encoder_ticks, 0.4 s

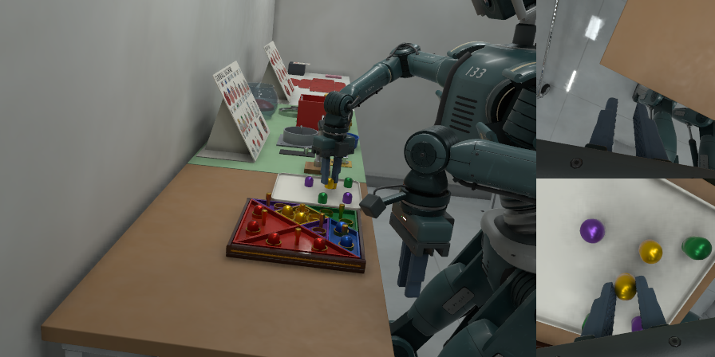R joints 97 70 -119 121 -100 70 -75, 360 -305 45, 0 0 -100, -79 -61 0, 24. L joints 105 108 -109 138 -96 90 -136, 244 395 121, 0 0 -100, 24 -97 0, 20. Torso joints 381. Base. Camera 401 1148 517, 8 -94 -32, -99 -11 8
3146,2844,698,3425,910,2841,1192,24,3241,3278,811,3614,954,3077,500,20,381,0,0,2048

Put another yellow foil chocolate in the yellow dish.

3210,2725,738,3455,994,2897,1284,22,3241,3278,811,3614,954,3076,501,20,382,0,0,2048
